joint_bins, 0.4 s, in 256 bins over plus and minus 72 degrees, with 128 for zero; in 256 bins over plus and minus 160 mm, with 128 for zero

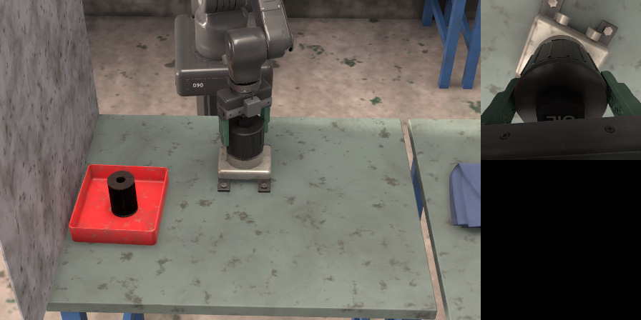R joints -12 36 92 0 52 167, 530 29 106, 0 0 -100, -42 91 0, 87. Torso joints 432. Camera 1910 -61 1221, -76 4 -65, 6 100 -1

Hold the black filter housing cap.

128 128 128 128 128 126 224 128
